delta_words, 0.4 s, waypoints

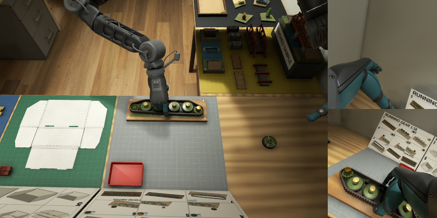R -8 708 441, 17 99 0, -3 1 -100, 41, tips 16 8 124, 15 84 125, 6 45 63, -11 43 56. L 334 377 167, -52 63 -58, -65 15 75, 96, tips 15 12 123, 21 -106 124, 4 -106 125, -13 -107 122. Base. Camera 748, -2 86 52, 100 2 0

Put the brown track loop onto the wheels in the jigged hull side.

R down 5 tipright 1 open 2t500498500i500502500m500500500r500500500 L right 0 B500500500
